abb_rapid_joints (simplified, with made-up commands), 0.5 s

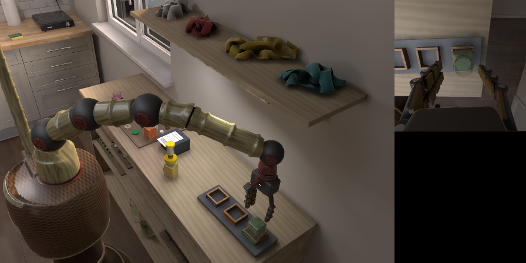R joints 51 56 9 43 0 72 -51, 548 -634 166, 0 0 -100, 0 -100 0, 75. Torso joints 272. Base. Camera -130 -1107 1112, 50 63 -60, 79 -61 2
MoveAbsJ [50.8,55.8,9.2,42.8,0.2,71.9,-51.0], v10, fine, tool0;
g_MoveTo 75.3;
Set_torso [272.3];
Set_base [0.0,0.0,0.0];

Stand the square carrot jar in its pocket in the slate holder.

MoveAbsJ [44.7,41.2,17.0,58.6,0.1,62.8,-36.6], v300, fine, tool0;
g_MoveTo 76.2;
Set_base [0.1,0.0,0.0];
